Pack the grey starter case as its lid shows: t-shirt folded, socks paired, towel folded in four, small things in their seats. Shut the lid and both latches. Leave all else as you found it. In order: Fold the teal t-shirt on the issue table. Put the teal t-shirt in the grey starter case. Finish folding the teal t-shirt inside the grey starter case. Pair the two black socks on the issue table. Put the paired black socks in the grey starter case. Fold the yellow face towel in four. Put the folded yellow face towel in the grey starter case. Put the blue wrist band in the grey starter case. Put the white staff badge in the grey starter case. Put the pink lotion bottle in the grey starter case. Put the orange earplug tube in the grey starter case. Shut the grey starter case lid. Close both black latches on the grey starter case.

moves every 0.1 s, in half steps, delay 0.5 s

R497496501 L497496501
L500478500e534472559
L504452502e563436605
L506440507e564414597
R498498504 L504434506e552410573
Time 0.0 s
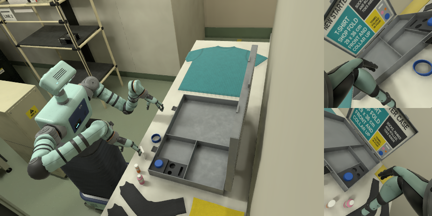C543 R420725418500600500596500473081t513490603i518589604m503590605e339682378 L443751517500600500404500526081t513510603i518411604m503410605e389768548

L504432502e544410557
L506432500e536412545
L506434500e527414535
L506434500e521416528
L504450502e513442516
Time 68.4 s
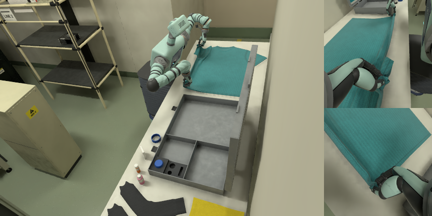C543 R495780608443579524577561483000t514536603i518548605m504546603e443731556 L539766726444580522470456584001t513465603i518451605m504452605e534735805

R513490495498500495500 L537490483496502494500
R513492495498500495500 L537492483496504494500
R516494493498500495500 L537494483496504494500
R516498492498500495500 L537498483496502494500
R516500492498500495500 L536504485496502494500
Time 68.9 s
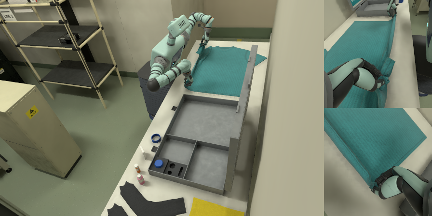C543 R498779607445581522579559482000t514536603i518548605m504545603e444731556 L546763723447582522471458586001t513465603i518451605m504452605e538733802

R517500494498500495500 L536508485494504493500
R517500494498500495500 L534512486494504493500
R516502492500500496500 L534518486496504494500
R516504492500500496500 L531520487497502497500
R516506493498500495500 L529522486497502497500
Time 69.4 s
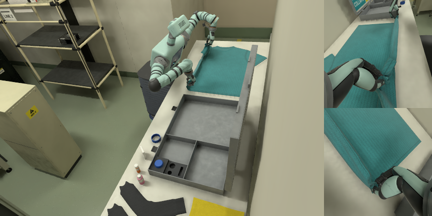C543 R503778605449583521582555481000t514536603i518548605m504545603e446732555 L557762718452585520471463588001t513465603i518451605m504452605e545729798

R515506495498500495500 L529524486
R516506493498500495500 L529526486499500497500
R513510495498500495500 L527528487
R510512496 L524530488
R510512496499500497500 L522530489
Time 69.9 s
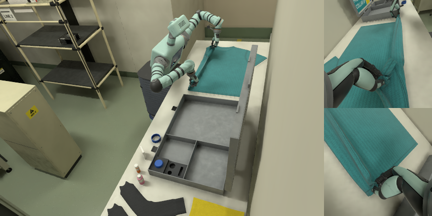C543 R508779603452586520584551481000t514536603i518548605m504545603e448733555 L568768714455588518473467591001t513465603i518451605m504452605e549726794

R508510497499500497500 L516524493
R503508497499500497500 L509516495
hold
hold
L497496501
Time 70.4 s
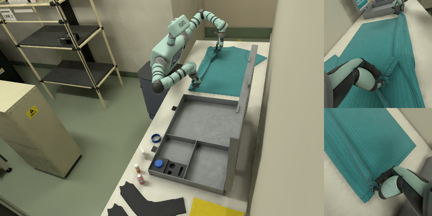C543 R513783601455588518585548480000t514536603i518548605m504545603e450735555 L576777710456588518474468591001t513465603i518451605m504452605e554723788

hold
hold
hold
hold
hold
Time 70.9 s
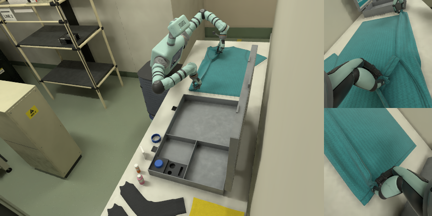C543 R514784600456588518586547480000t514536603i518548605m504545603e451736554 L578780709456588518474468591001t513465603i518451605m504452605e556722786

hold
R500498500 L503500499
R503500499 L506502496501500503500
R505502498501500503500 L510504496502500505500
R508502497 L512508496
R508502497501500503500 L512508496500500504500
R505500498 L512508496502500505500
R503500497 L510506496503500503500
R503500499502500501500 L505502498
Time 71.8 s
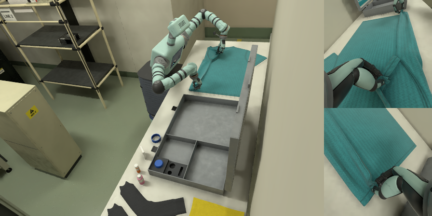C543 R514785600456588518586547480000t514536603i518548605m504545603e451737554 L579781709455587518474467591001t513465603i518451605m504452605e557721785

hold
hold
hold
R500496500t500508497i499492497m500499500 L500496500t501490496i499508497m500503498
R501496498t500507497 L503494499499500502500t501491497m500503499
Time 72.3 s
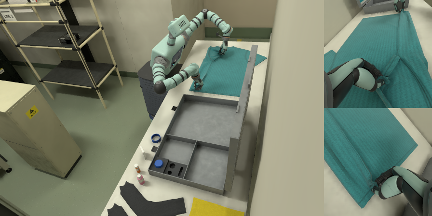C543 R517786599454587519585549480000t514536603i518548605m504545603e454738554 L583783707451585520476465590001t513465603i518451605m504452605e561719780

R501496498t500504499i500495499m500501501 L503494499t501494498i500506498m500502499
R501496498t499497501i500500499m500504501 L503494499t500502500i500501499m500499500
R500494500t499491501i500505500m500507501 L503492499501500498500t500508501i501496500m499496500
R502494501498500499500t499492502i500504501m500504501 L501492498i500497500
R503494499t500490501i500507501m500506500 L500492500t500510501i500493501m500494501
R501494498t500495500i500503500m500503500 L502494501499500497500t500505501i500497501m500497501
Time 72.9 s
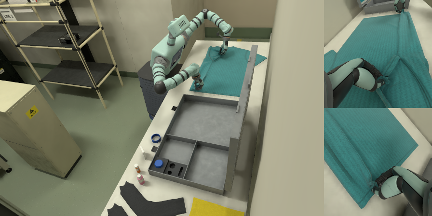C543 R517786599454587519585549480000t514536603i517548605m504546604e454738554 L583783707451585520476465590002t513466603i517451605m504452605e561719779

R501494498499500497500t500493500i500506500m500506500 L503494499t500506500i500494500m500495500
R503494499t500498500i500502500m500502500 L501492498t500502500i500498500m500498500
R503494499499500497500t500494500i500506500m500506500 L501492498499500497500t500505500i500495500m500494500
R502494501t500498500i500502500m500502500 L501492498t500502500i500498500m500498500
R500494500499500497500t500494500i500506500m500506500 L500492500t500506500i500494500m500494500
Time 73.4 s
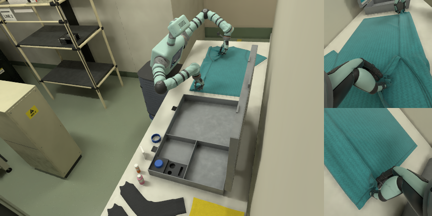C543 R518785599454587519585549480015t513526605i518553605m504553605e455738554 L584782707452585520476465590017t513475604i518446605m503446605e561719778

R501494498 L502492501499500497500
L500494500
hold
hold
hold
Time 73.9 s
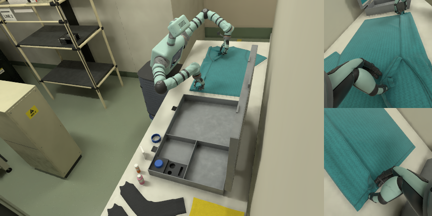C543 R519784598456588518586547480027t512520604i518559605m504559605e455737554 L585781706453586519475466591027t513480605i518441605m503441605e561719778

R505484498497500492500t500499500i500501500m500501500 L506482496500496494500t500501500i500499500
R515470495493502484500t500498500i500502500m500502500 L516466492499492487500t500502500i500498500m500498500
R525456493491504479500 L520452489499488482500
R534444490488506476500i500501500 L521442485498484478500m500499500
R542440491487508478500 L519440484499480476500
R547440495490508481500 L512442486500476478500
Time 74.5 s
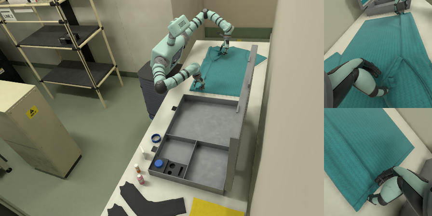C543 R520783598457589518586546479035t512516604i518563605m504563605e455737555 L586780706454587519474467591036t513485605i518437605m503437605e561719778

R550442499492506484500 L508448486501474481500
R551446501491506485500 L506452485501474481500
R552448504494508489500 L502456486500474483500
R551452508495508491500 L498462488502472486500
R540462508496506494500 L497474490502478490500
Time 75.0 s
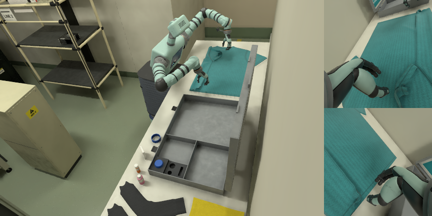C543 R530770595476597510592526471038t512514604i518565605m504565605e457733555 L592767702470594512455474585039t512486605i518435605m503435605e559717780

R526474504499504497500 L496482494500486494500
R512486503 L494490498499492497500
R502494501
L497496501
hold
